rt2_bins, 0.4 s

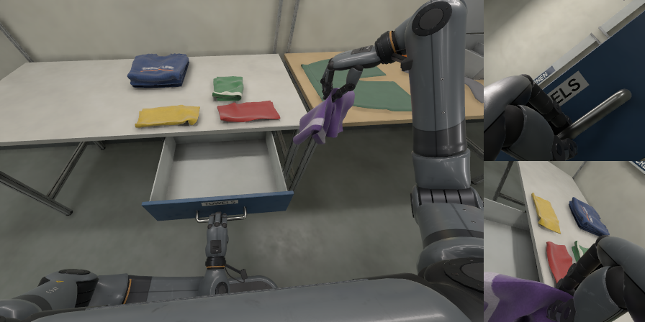R 567 -292 1077, 7 9 -99, 60 79 11, 1, tips 20 31 123, 24 50 125, 6 48 125, -13 48 121. L 377 44 704, 86 -4 -50, -50 2 -86, 0, tips 16 -36 123, 24 -53 126, 6 -52 123, -13 -52 122. Base. Head -5 52. Camera 125 -6 1365, 61 -5 -79, -9 -100 0

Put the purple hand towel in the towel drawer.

0 128 128 128 128 128 128 255 128 128 128 128 128 128 128 128 128 128 128 128 128 128 128 128 128 128 255 128 128 128 128 128 128 128 128 128 128 128 128 108 128 128 128 128
